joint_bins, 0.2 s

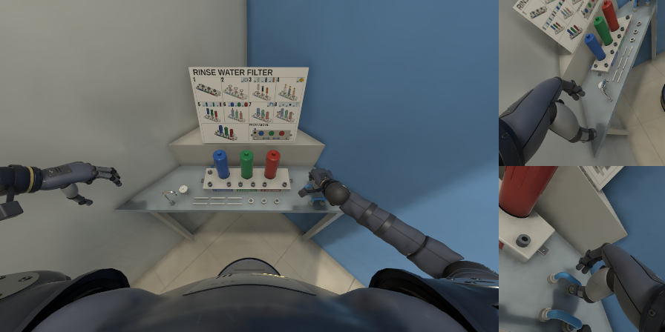R joints 7 49 -40 108 -1 -53 55, 491 -291 74, 17 -14 -97, 98 3 17, 27, tips 15 26 124, 23 68 125, 6 68 126, -10 40 66, -22 39 59. L joints 29 116 -61 119 139 -28 -63, 347 442 283, 1 0 -100, -79 62 0, 68, tips 15 -5 124, 24 -89 126, 6 -88 125, -10 -40 66, -22 -39 60. Torso joints 886. Base. Head 0 55. Camera 122 0 737, 57 0 -82, 0 -100 0

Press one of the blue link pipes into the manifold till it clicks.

126 124 127 120 123 135 129 73 128 128 128 128 128 128 128 128 128 128 128 128 128 128 128 128 128 128 128 128 128 128 181 128 128 128 128 128 128 128 128 128 128 128 128 128 128 128 128 128 128 128 128 128
